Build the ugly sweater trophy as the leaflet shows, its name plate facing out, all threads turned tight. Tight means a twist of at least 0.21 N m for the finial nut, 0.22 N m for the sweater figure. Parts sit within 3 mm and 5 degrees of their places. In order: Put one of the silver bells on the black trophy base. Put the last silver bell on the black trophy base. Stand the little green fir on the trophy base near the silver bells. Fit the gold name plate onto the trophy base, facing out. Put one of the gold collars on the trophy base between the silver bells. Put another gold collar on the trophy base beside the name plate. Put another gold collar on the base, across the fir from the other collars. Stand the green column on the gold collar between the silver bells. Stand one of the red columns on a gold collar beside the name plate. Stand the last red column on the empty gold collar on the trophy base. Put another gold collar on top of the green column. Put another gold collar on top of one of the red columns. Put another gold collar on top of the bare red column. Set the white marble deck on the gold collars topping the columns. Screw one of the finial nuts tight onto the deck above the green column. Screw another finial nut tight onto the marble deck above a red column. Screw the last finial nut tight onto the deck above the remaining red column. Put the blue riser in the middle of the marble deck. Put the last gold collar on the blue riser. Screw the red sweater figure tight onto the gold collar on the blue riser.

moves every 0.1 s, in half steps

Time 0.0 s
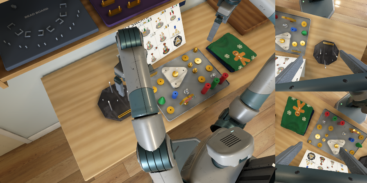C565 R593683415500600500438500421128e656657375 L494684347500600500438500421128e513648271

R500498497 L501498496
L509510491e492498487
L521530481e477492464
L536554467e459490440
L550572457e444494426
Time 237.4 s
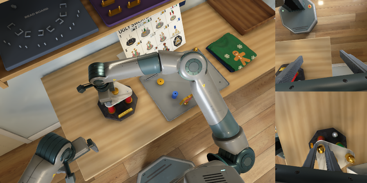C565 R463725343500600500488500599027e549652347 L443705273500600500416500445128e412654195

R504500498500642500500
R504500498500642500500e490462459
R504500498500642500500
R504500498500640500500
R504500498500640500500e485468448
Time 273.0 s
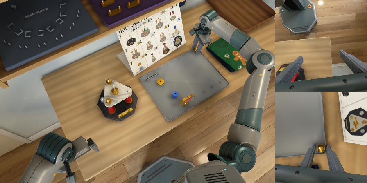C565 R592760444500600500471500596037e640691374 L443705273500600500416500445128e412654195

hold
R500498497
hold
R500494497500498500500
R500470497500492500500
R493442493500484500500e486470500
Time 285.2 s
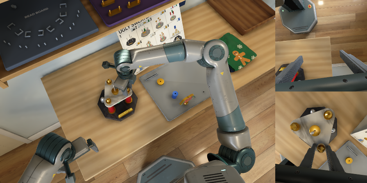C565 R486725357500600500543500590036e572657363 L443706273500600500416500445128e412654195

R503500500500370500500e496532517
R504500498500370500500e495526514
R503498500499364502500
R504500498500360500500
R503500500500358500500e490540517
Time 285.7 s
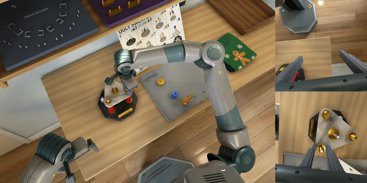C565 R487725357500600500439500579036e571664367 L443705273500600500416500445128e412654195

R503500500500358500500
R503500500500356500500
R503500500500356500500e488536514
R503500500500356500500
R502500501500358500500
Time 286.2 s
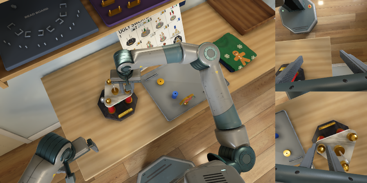C565 R487725357500600500401500486036e570671370 L443705273500600500416500445128e412654195

R503500500500358500500
R501500498500390500500
R501500498500436500500
R503498500
hold
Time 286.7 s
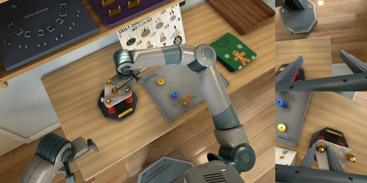C565 R486726357500600500426500433036e568677371 L443705273500600500416500445128e412654195

hold
hold
R503498500500550500464e508458486
R503498500500598500500
R503498500500636500500e512442479
R504498501500648500500
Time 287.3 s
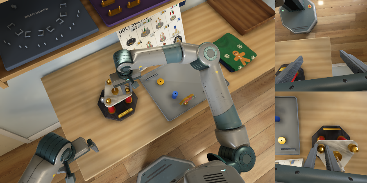C565 R486726357500600499404500471025e570670369 L443705273500600500416500445128e412654195

R504498501500650500500
R506498499500648500500e503462482
R506498499500642500500
R506498499500634500500e499476487
R506498499500634500500
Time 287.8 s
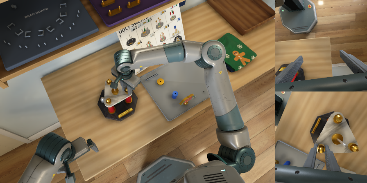C565 R486726357499600500422500562025e572662366 L443706273500600500416500445128e412654195

R506498499500638500500
R504498498500646500500e499462477
R504498498500648500500
R504498498500650500500e496454468
R504498498500650500500
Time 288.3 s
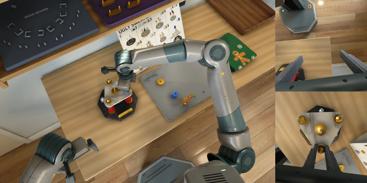C565 R486726357499600500525500597025e572654361 L443705273500600500416500445128e412654195

R504498498500650500500
R504498498500650500500e492452460
R504498498500650500500
R504498498500650500500
R504498498500650500500e484452450
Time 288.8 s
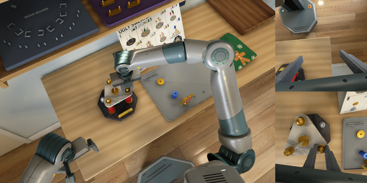C565 R486726357500600501598500520025e571644353 L443705273500600500416500445128e412654195

R504498498500650500500
R504498498500650500500
R504498498500650500500
R504498498500620500500
R504498498500572500500
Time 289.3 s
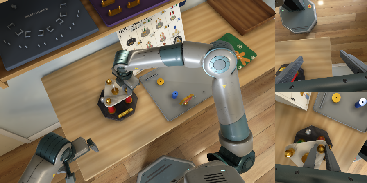C565 R486726357500600500565500424025e567634341 L443705273500600500416500445128e412654195

hold
hold
hold
hold
R504498498500546500500
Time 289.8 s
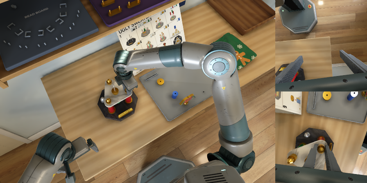C565 R486726357500600500554500416025e566633340 L443705273500600500416500445128e412654195

R504498498500586500500e475480456
R504498498500582500500
R504498498500548500500
hold
hold
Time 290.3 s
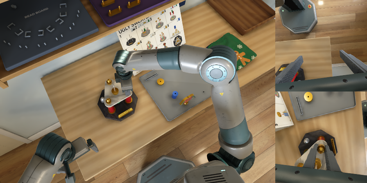C565 R486726357500600500515500401025e563630333 L443705273500600500416500445128e412654195

hold
hold
R502498497500452500511e511520537
R502498497500404500500e528550581
R503498500500370500500e535568603
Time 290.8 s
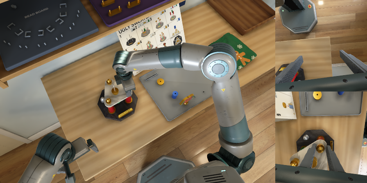C565 R486726356501600500546500411036e565632338 L443705272500600500416500445128e412654195

R503498502500360500500
R503498502500358500500
R501498498500358500500
R501498498499358502500
R503498500499358502500
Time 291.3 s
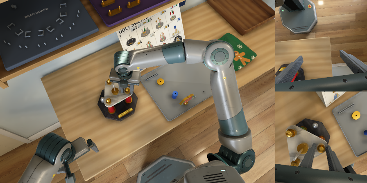C565 R486726356500600500600500495036e570645354 L443705273500600500416500445128e412654195

R504498501499356502500
R504498501500356500500e505546535
R503498500500356500500
R503498500500358500500
R503500500500358500500
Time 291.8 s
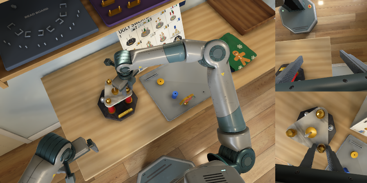C565 R486726357500600500553500585036e572655361 L443705273500600500416500445128e412654195

R504500501499358502500e498544528
R503500500500362500500
R503498500500368500500e497528515
R503498500500370500500
R503498500500366500500e494530513
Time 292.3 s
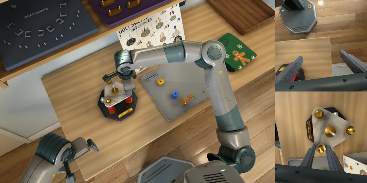C565 R487726357500600500457500590036e571662366 L443705273500600500416500445128e412654195

R503498500500360500500
R503500500500358500500
R503498500500358500500e490538515
R503500500500358500500
R503498500500356500500
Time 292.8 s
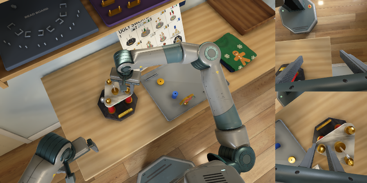C565 R487726357500600500400500508036e570670369 L443705273500600500416500445128e412654195

R501498498500356500500e488532511
R503498500500356500500
R501498498500358500500
R503500500500390500500
R503500500500436500500
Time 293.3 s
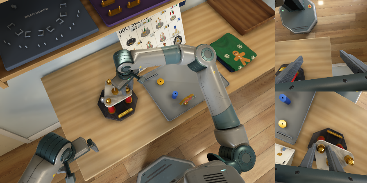C565 R486726357500600499432500426036e568677372 L443705273500600500416500445128e412654195

hold
hold
hold
hold
R503498500500548500464
R503498500500594500500e503476492
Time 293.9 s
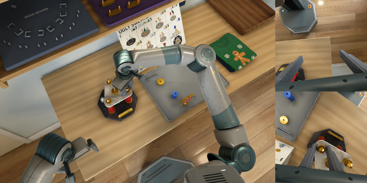C565 R486726357500600499436500423026e568677372 L443705273500600500416500445128e412654195

R503498500501630498500
R503498500500640500500
R504498501500642500500
R504498501500642500500e506466487
R504498501500644500500
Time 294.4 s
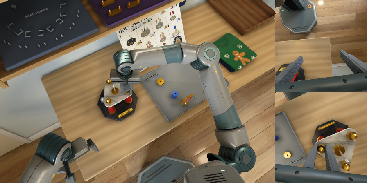C565 R486726357500600499401500511025e570671370 L443705273500600500416500445128e412654195

R504498501500644500500
R506498499500644500500
R506498499500644500500e504462481
R506498499498644499500
R506498499498642499500
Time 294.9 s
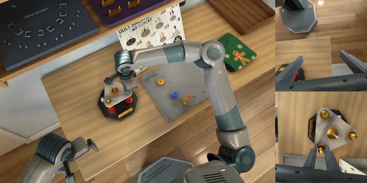C565 R486726357499600500452500588025e572662366 L443706273500600500416500445128e412654195

R506498499498642499500
R506498499498644499500e498458474
R504498498500644500500
R505498496500644500500
R505498496500642500500
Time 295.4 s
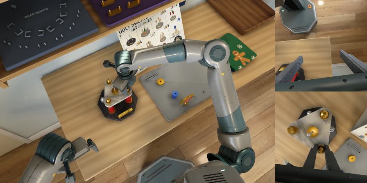C565 R486726357499600500552500585025e572653361 L443705273500600500416500445128e412654195

R505498496500642500500e494454464
R505498496500644500500
R505498496500644500500
R505498496500644500500
R504498498500642500500e483456451
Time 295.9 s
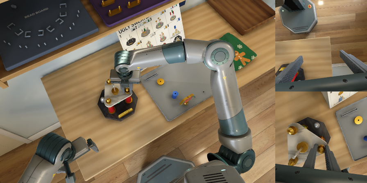C565 R486726357500600501599500485025e570644353 L443705273500600500416500445128e412654195

R502498497500642500500
R502498497500636500500
R502496497500596500500
R502496497500552500500
hold
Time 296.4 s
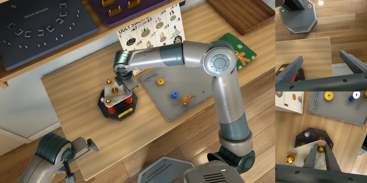C565 R486726357500600500556500417025e568636344 L443705273500600500416500445128e412654195

hold
hold
hold
R502498497500540500500
R502498497500574500500
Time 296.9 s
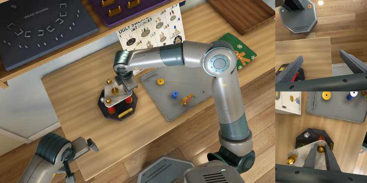C565 R486726357500600500550500413025e567635343 L443705273500600500416500445128e412654195

R502498497500570500500
R501496498500540500500
hold
hold
hold
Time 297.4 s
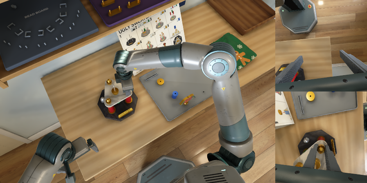C565 R486726357501600500521500402025e566633339 L443705273500600500416500445128e412654195

R502498497500452500511
R502498497500406500500
R504500498500370500500e522554569
R503498502500360500500
R503498502499358502500
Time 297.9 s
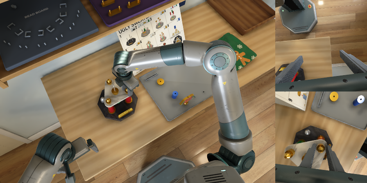C565 R486726356501600500575500434036e569640348 L443705273500600500416500445128e412654195

R504498501499358502500
R503498500502358501500
R503498500502358501500
R503498500500356500500
R503500500500356500500
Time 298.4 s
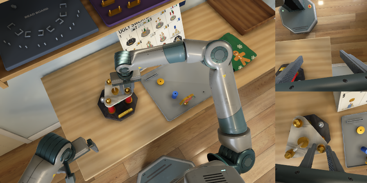C565 R486726356500600501595500532036e572650358 L443705273500600500416500445128e412654195

R503500500500358500500e499548533
R503498500500358500500
R503498500500358500500
R503498500500358500500e494544525
R504500501500362500500e496530517
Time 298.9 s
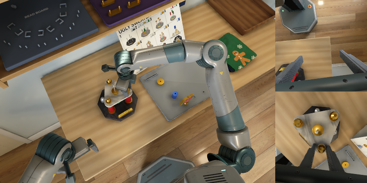C565 R486726357500600500519500598036e572660365 L443705273500600500416500445128e412654195

R504498501500368500500
R503498500500368500500e494528513
R503498500500366500500
R503500500498360499500
R503498500498358499500
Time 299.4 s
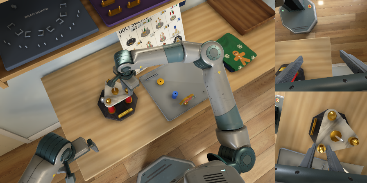C565 R487726357500600500428500569036e571666368 L443705273500600500416500445128e412654195

R503498500500358500500e488536514
R501498498500358500500
R501498498500356500500
R501500498500356500500e489532509
R503500500500356500500
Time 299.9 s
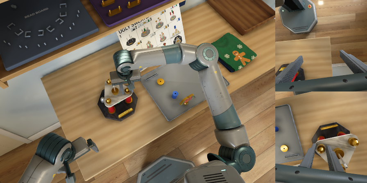C565 R486726357500600499404500471036e569674371 L443705273500600500416500445128e412654195

R503500500500358500500
R503498500500390500500
R503498500500436500500
hold
hold
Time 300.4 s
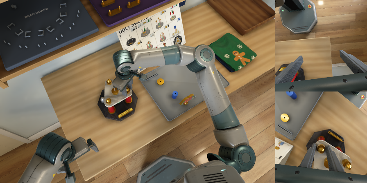C565 R486726357501600500445500416036e567678372 L443705273500600500416500445128e412654195

hold
hold
R503498500500548500464e508462489
R503498500500596500500
R503498500500632500500e514448483
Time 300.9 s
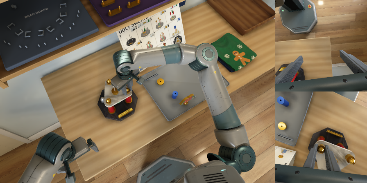C565 R486726357501600499422500438025e569674371 L443705273500600500416500445128e412654195

R503496500500642500500
R504498501500644500500
R504498501500644500500e506464485
R504498501500644500500
R504498501500644500500
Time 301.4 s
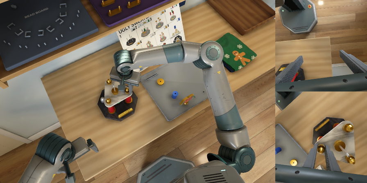C565 R486726357500600499407500538025e571666367 L443705273500600500416500445128e412654195

R504498501501640498500
R506496499501634498500
R506496499500632500500
R506498499500636500500
R506498499500642500500
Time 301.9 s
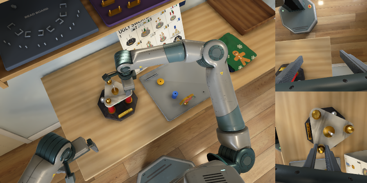C565 R486726357499600500482500598025e572659364 L443705273500600500416500445128e412654195

R506498499500644500500
R506498499498644499500
R505498496498644499500e493456468
R505498496498644499500
R505498496500644500500
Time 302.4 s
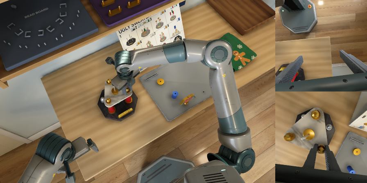C565 R486726357499600500578500563025e572650358 L443705273500600500416500445128e412654195

R505498496500644500500
R505498496500646500500e485454452
R505498496500646500500
R504498498500644500500
R502498497500644500500
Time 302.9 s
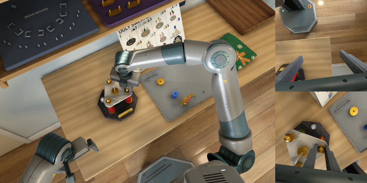C565 R486727357500600501593500462025e569640348 L443705273500600500416500445128e412654195

R502498497500642500500
R502496497500612500500e476468451
R502496497500564500500
R502496497500526500500
hold
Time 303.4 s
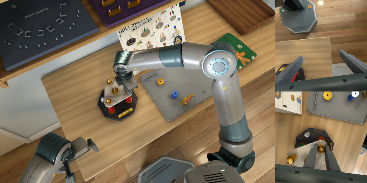C565 R486727357500600501555500417025e566634340 L443705273500600500416500445128e412654195

hold
hold
R502498497500546500500
R502498497500584500500
R502496497500580500500
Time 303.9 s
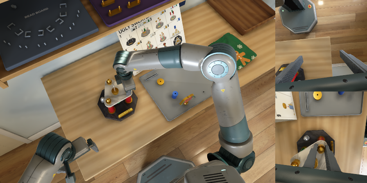C565 R486727357500600500528500404025e565632337 L443705273500600500416500445128e412654195

R501496498500546500500
hold
hold
hold
hold
R502498497500452500511e509520533
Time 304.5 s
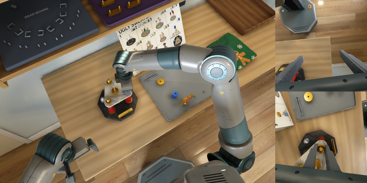C565 R486727357501600500516500401025e564630334 L443705273500600500416500445128e412654195

R502498497500404500500e525546572
R504498498500368500500e535568600
R505498503500358500500
R503498502500356500500
R503498500500356500500
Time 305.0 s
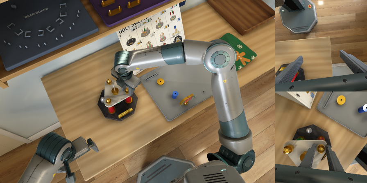C565 R486726357500600501585500447036e570641350 L443705273500600500416500445128e412654195

R502498497500356500500
R503498500499356502500
R504500501499356502500
R504500501500356500500e503550537
R503498500500356500500
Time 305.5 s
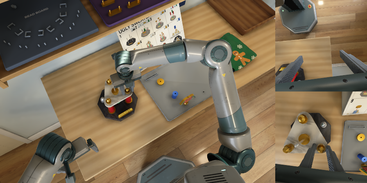C565 R487726357500600500587500549036e572652360 L443705273500600500416500445128e412654195

R503498500500354500500
R503498500500354500500e496546529
R503500500500356500500
R503498500500362500500
R503498500500368500500e495528514
